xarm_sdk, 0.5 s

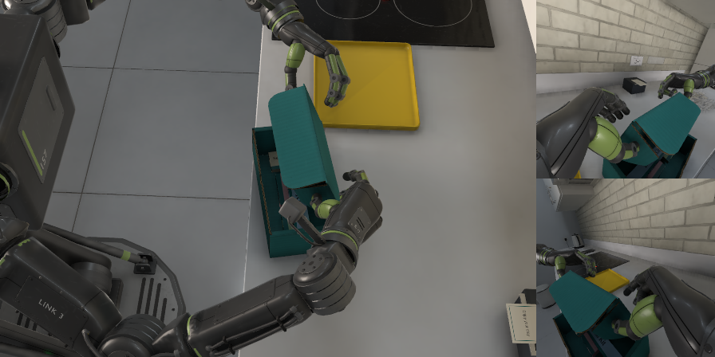R 584 -102 161, -28 75 -60, 80 53 28, 28, tips 14 17 125, 15 75 125, 6 44 74, -10 40 66, -21 39 60. L 549 83 164, 0 -80 -61, -93 22 -28, 48, tips 14 -15 124, 21 -78 125, 4 -78 125, -13 -78 122, -28 -80 109. Base. Camera 506 -711 1023, -2 58 -81, 100 5 0
right.set_servo_cartesian([584.2, -101.5, 160.9, 154.8, -48.3, 143.0])
right.set_gripper_position(245)
right.move_thumb(14.1, 16.8, 124.5)
right.move_index(14.8, 75.4, 125.1)
right.move_middle(6.2, 43.6, 74.5)
right.move_ring(-10.0, 40.4, 66.2)
right.move_little(-21.4, 39.1, 60.0)
left.set_servo_cartesian([549.2, 83.0, 164.3, -155.0, -48.1, -122.2])
left.set_gripper_position(424)
left.move_thumb(13.9, -14.8, 124.1)
left.move_index(21.0, -77.6, 125.2)
left.move_middle(3.8, -77.8, 125.1)
left.move_ring(-12.7, -77.9, 122.0)
left.move_little(-27.8, -80.1, 109.5)
base.move(0.0, 0.0, 0.0)

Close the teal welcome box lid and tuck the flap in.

right.set_servo_cartesian([569.1, -107.3, 152.4, 148.5, -44.1, 147.7])
right.set_gripper_position(132)
right.move_thumb(16.0, 25.3, 123.3)
right.move_index(15.9, 67.9, 124.2)
right.move_middle(6.2, 43.5, 71.7)
right.move_ring(-10.0, 40.4, 64.7)
right.move_little(-21.4, 39.1, 58.5)
left.set_servo_cartesian([532.3, 84.6, 155.0, -149.0, -43.8, -125.8])
left.set_gripper_position(309)
left.move_thumb(15.0, -22.7, 124.1)
left.move_index(20.9, -70.8, 125.2)
left.move_middle(3.8, -73.0, 124.1)
left.move_ring(-12.7, -70.2, 122.1)
left.move_little(-27.9, -71.1, 109.5)
base.move(0.0, -0.1, 0.0)
